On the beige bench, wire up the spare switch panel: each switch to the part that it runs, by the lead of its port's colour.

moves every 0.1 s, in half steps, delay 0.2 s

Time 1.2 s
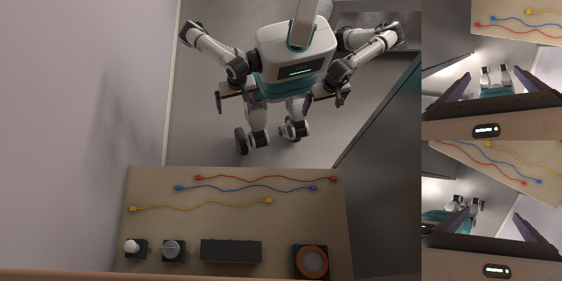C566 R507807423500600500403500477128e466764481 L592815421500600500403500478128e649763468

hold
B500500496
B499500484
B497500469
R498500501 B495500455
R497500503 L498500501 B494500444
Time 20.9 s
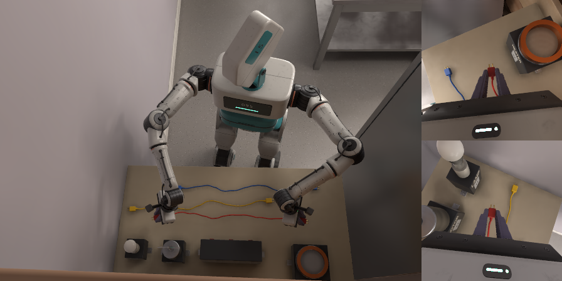C566 R417880330459591491479500598021e427803407 L574880323540591487470500405020e609800370

hold
hold
R517502492500494500500 L505502491500506500500
R538504484500488500500 L511506482500512500500
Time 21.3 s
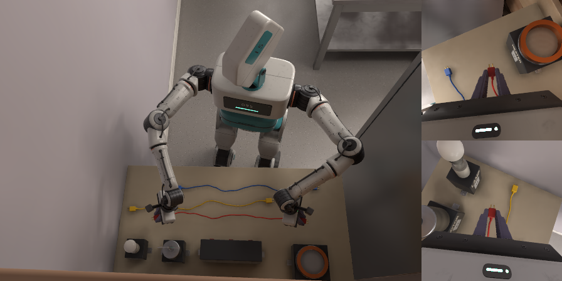C566 R417880330459591491479500598021e427803407 L574880323540591487470500405020e609800370

R557508475500480500500 L518508474500520500500
R571510470500472500500 L519508468500528500500
R577508476500468500500 L515508475500534500500
R582506484500464500500e518490495 L510506486498536499500
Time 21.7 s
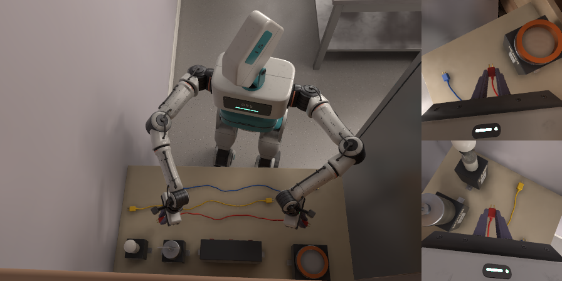C566 R424881327460591488470500595021e430804405 L576881320539591484462500407020e611801371

R582502488498464499500e516486496 L506504493498536499500
R581502492499464498500e511490497 L504502495500536500500
R581502494501464498500e511494497 L503502497500536500500
R583502494500464500500e516496494 L502502499500536500500
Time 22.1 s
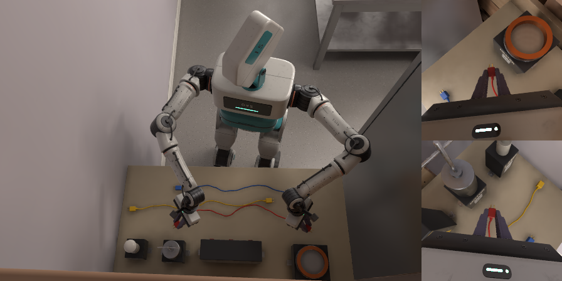C566 R442882322464590477447500585021e435803404 L579882316534590474439500421020e617802373

R582502496500464500500e519496493 L504504499500536500500
R580504496501464498500e519496493 L504504499502536501500
R583502494501464498500e519500493 L502502499502532501500
R584502497500464500500 L501502498500528500500
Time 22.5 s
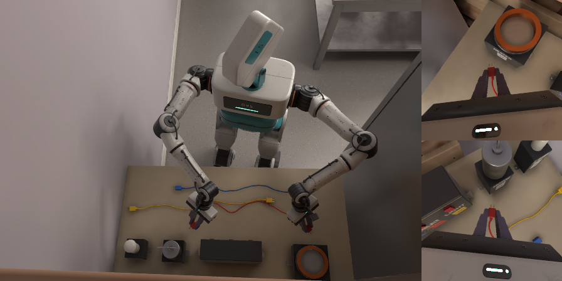C566 R459883321471591469426500567021e438802402 L579883315525590466420500440020e624803377

R584504497500464500500 L502502499500524500500
R580504496498464499500 L502504499500524500500
R576504497499466498500 L501504498500524500500
R569502497501470498500e526504491 L501504498500524500500
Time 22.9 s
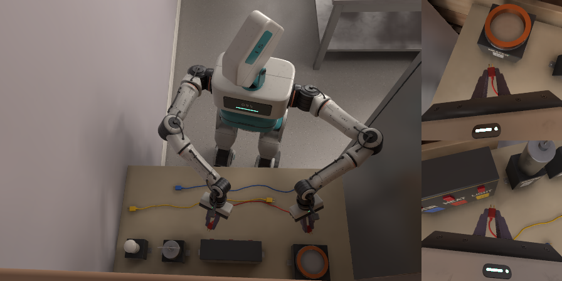C566 R478883320481591462410500544021e443803400 L580883315517591461408500460020e630804381

R549502495500478500500 L501506496500524500500
R530502496500484500500 L504508495500524500500
R520508495500488500500 L502510494500522500500e515504513
R519510493500490500500 L500510494500522500500e513500512
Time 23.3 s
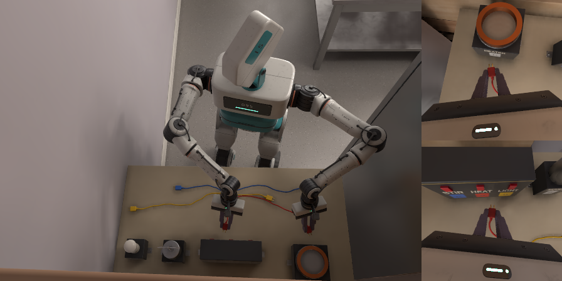C566 R492884319490591459403500523021e448804399 L580884314510591459403500477020e634806383

R518514488500488500500 L501514490500522500500
R515520485500486500500 L501518488500522500500
R509526482498486499500 L500522485500518500500
R505526481498488499500 L500522485500514500500
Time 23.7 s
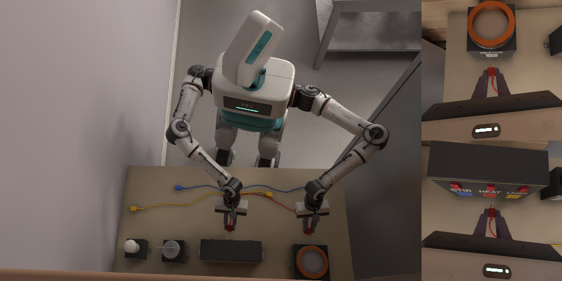C566 R496886317494591458401500514021e450806397 L580887313502591458400500495020e637807386

R501516488 L499514489
R499506496500498500500
hold
hold
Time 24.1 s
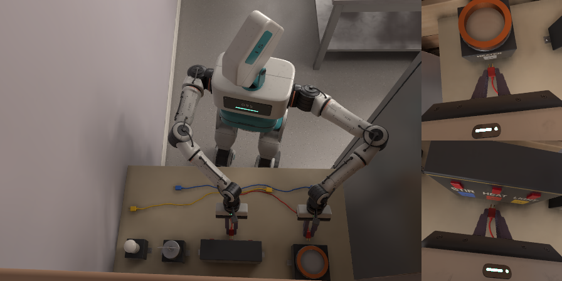C566 R498891314498591458400500506021e451811396 L580891310498591458400500505020e637810385

hold
R499498487 L499500487
R498498479 L498498477
R498502477 L496500476
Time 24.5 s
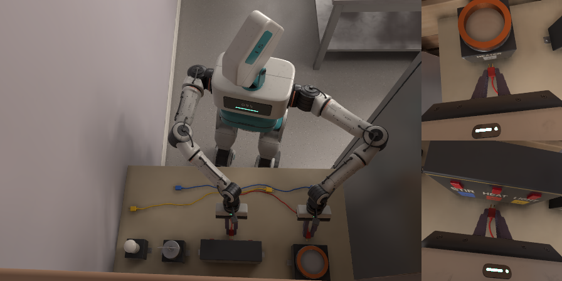C566 R498891314498591458400500505021e450811396 L580891310498591458400500505020e637810385

R499502481498500499500 L499500481498500501500
R499500483 L501500484
R501498484 L501500484
R500500479496500501500 L498500479496500499500
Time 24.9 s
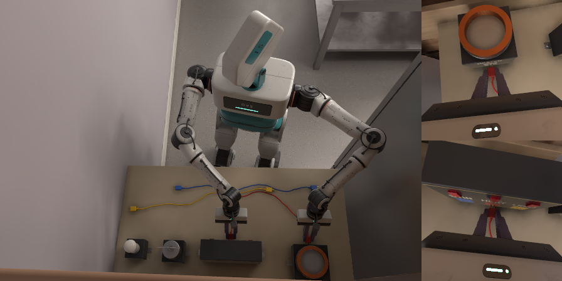C566 R497891309498590457400500505021e453813395 L580891305498590457400500505020e634810383

R499500475 L499500475
R497500472 L498500470
R497500468 L499500466
L499500468493500502500
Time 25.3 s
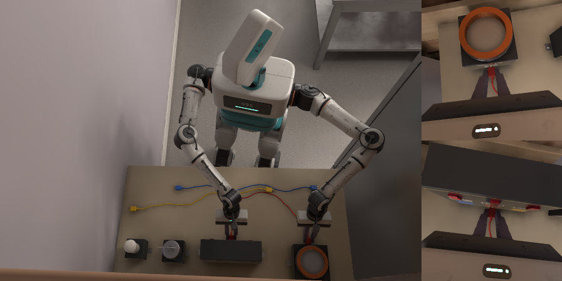C566 R497891308498591458400500505021e456815395 L580891304498591458400500505020e633810382

hold
hold
R498500485 L499500483
R498500491496500499500 L500500492496500501500
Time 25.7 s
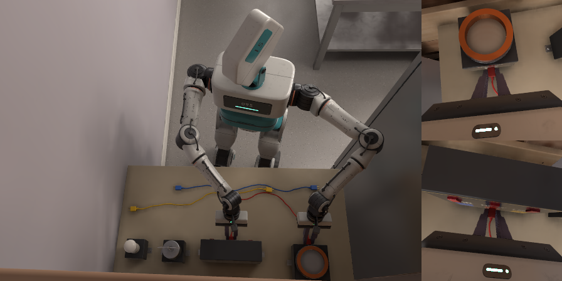C566 R497891306498591458400500505021e457816395 L580891303498591458400500505020e632810381

R498500499498500499500e491486504 L500500500
R498500506 L500500506498500499500
hold
R498498506 L500498506
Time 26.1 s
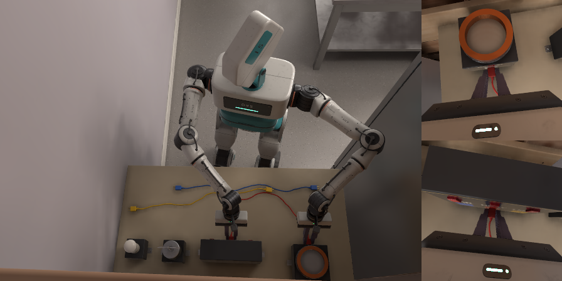C566 R497891306498591458400500505021e456815395 L580891303498590457400500505020e633810382

R498498506502500501500
L500498506502500501500
hold
hold
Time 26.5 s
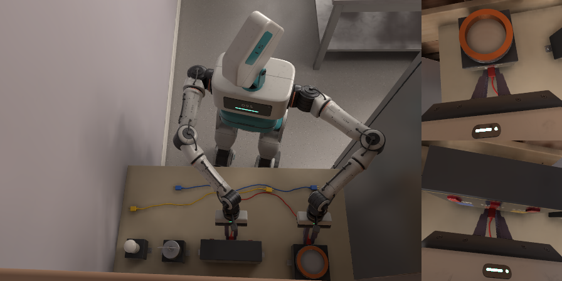C566 R497891306498590457400500505021e455814395 L580891303498590457400500505020e634810382

R498500506502500501513 L500500506500500500513
R499500504 L501500504
Le496492499
R500498500 L499498502
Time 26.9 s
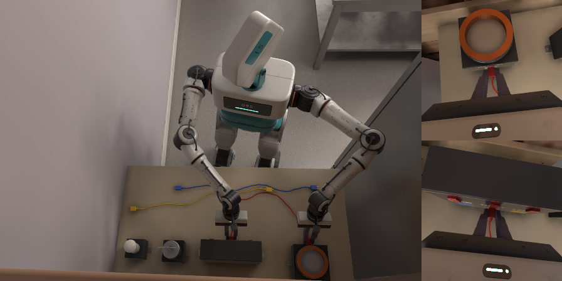C566 R497891307498590457400500505021e455814395 L580891303498590457400500505020e634810382

L499498498
R499498498500502500500 L501498498
R498482508500504500500 L502484509502496499500
R497466518500508500500 L503468519500490500500
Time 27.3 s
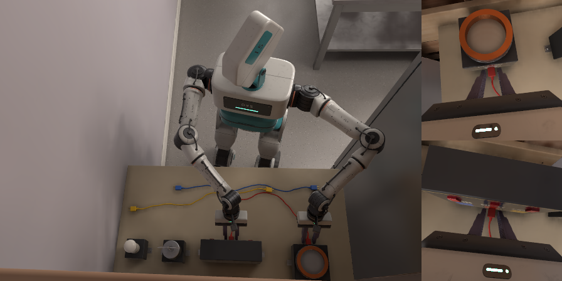C566 R497891307498591458400500505034e456814395 L580891303498590457400500505033e633809382

R488464528500514500500 L503464532500482500500
R478472535500518500503 L508472540500476500503
R465484542500522500500 L507484541500474500500
R455494548500528500505e464464517 L509492542500474500505
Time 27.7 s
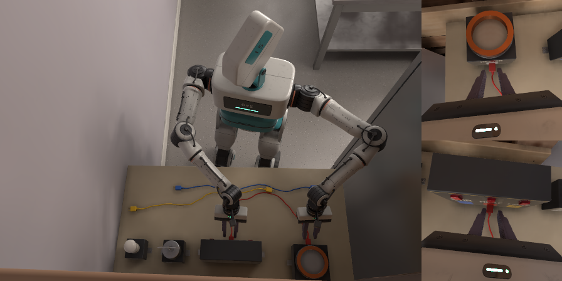C566 R496885311495591458401500513034e453810396 L580885308502590457400500495033e635807384

R448498552502532501500 L510496546500470500500
R443498555502534501506 L512498553502466501500
R442498558502536501500 L513500558502464501500
R442498558500536500500 L513498558501464498503e499490502
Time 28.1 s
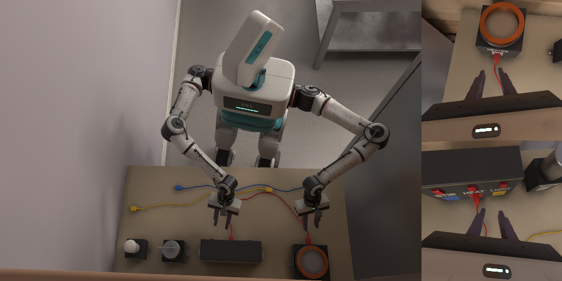C566 R485883322486591460406500534040e445802400 L583883318511590458404500474038e637806386

R442498558500534500500 L512498553501468498500e498488501
R441498556502534501504e469478522 L509498548502470501500
R442498556502536501500e473480521 L511500549502468501500
R445500555502536501500e471484521 L512502551500466500500
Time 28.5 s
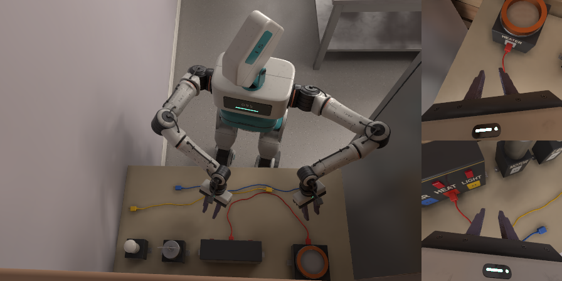C566 R473882335476590464418501557044e436797405 L585882330521590463413500450041e637805387

R445502555502534501500e471488521 L512502553500466500500
R443504555502534501500e471490523 L511502555502466501504
R445504555500534500500e468492524 L513504556502464501500
R445506555500534500503e468494524 L513506558501464498500
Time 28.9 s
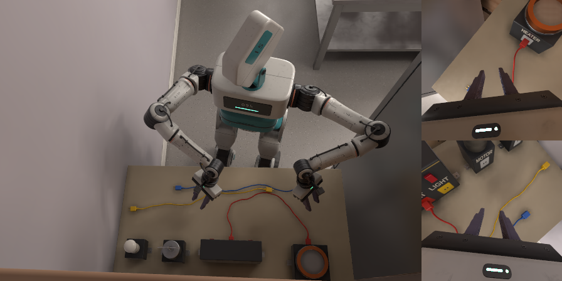C566 R460883347467591473436500577044e430794410 L588882341529590469429499430041e637804387

R443508555502534501500e468496524 L513510558501464498500
R443510555502534501500e470498525 L511510555502464501500
R450510550502530501500 L512510553502464501500
R459510542500526500500 L511510549500468500500
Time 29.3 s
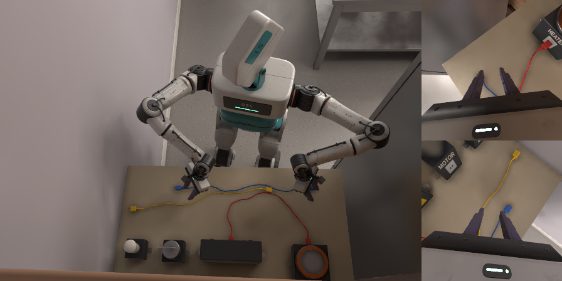C566 R448884359462591482458500591047e423792415 L591884354537590478450500413045e636804386

R468508532500520500500 L508508538500476500500
R479506523502514501500 L505506526502484501500
R488502511502508501500 L503504513502490501500
hold
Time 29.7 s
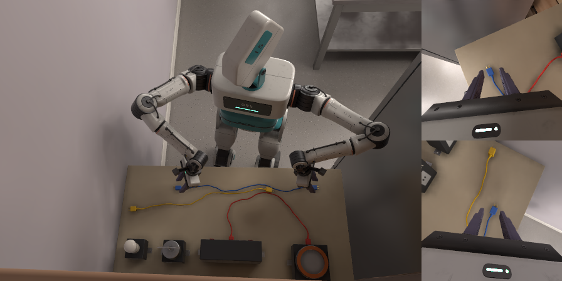C566 R440886368459591489474501597047e417793420 L593886363540591487469500405045e637805387

L500500500500500500500
hold
hold
R496516499500500500491 L504514499500500500492
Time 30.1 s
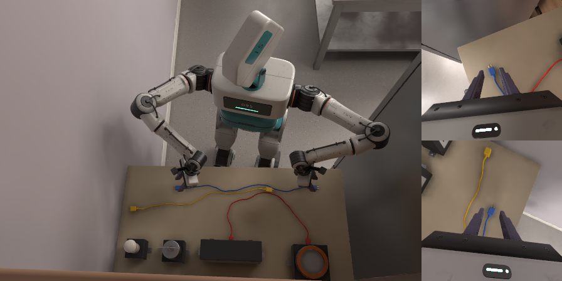C566 R439886368459591490477500597047e416793421 L593886364541591488472500404045e637805387

R492530498500500500490 L506530500500500500491
R492536498 L506536500
R496536499e494526492 L504534499
R498532499e494528492 L501532498
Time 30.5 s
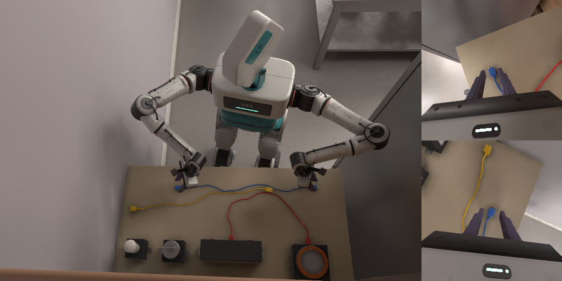C566 R438890368459591491477500597047e416795420 L594890364541591488472500404036e637807386

R498526499e493524496 L500526500
R500514500e497516497 L500514500
hold
hold
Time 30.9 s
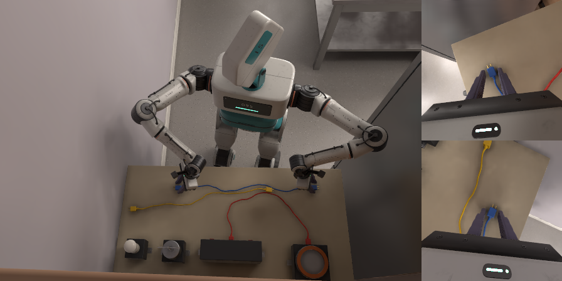C566 R437897368459591490477500597037e415800418 L594896364541591488472500404036e636809385

R500500500500500500463 L500500500500500500463
hold
hold
hold
hold
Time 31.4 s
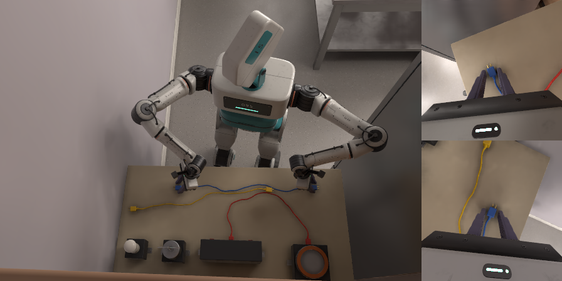C566 R437897368459591490477500597031e415801418 L594897364541591488472500404022e636810385

hold
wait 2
R499484487500496500500 L497484489500506500500
R499466475500490500500 L493468475500510500500
R499456458500482500500 L487456457500516500500
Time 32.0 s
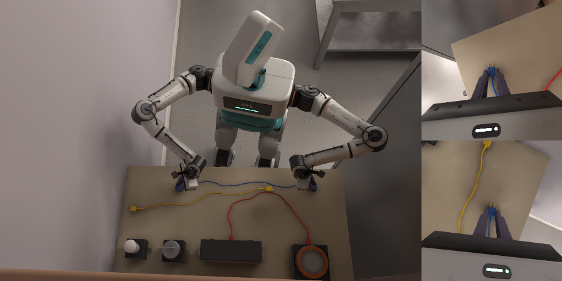C566 R437897368459591490477500597021e415801418 L594897364541591488472500404020e636810385

R497456443500478500500 L482454439500522500500
R497464429498474499500 L478464423500528500500
R498478420498470499500e514498487 L476478410498532499500
R495490413499468502500e520504481 L471488404498534499500
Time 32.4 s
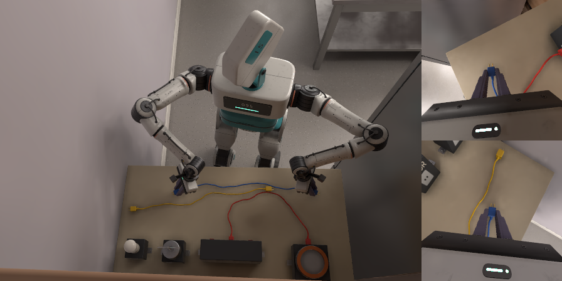C566 R437888360460591486465499594021e415798419 L592888355539591484461500408020e635806385

R496494412499468502500e519514478 L467494403500534500500
R498496418498466499500e513516483 L457496411500536500500
R498496427498464499500e508514488 L443496423498538501500
R498496441498462499500e502510494 L430496441498538501500
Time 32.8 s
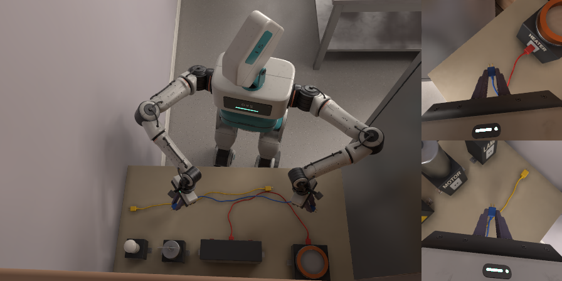C566 R436885341464591477445499584021e419800415 L585885335534591475440501420020e629804380

R499498454498462499500e493510502 L419498454498538501500
R499498466498464499500 L409498468498538499500
R501498475500466500500 L403496477500538500500
R502498486500466500500 L398500488499536502500e444498476
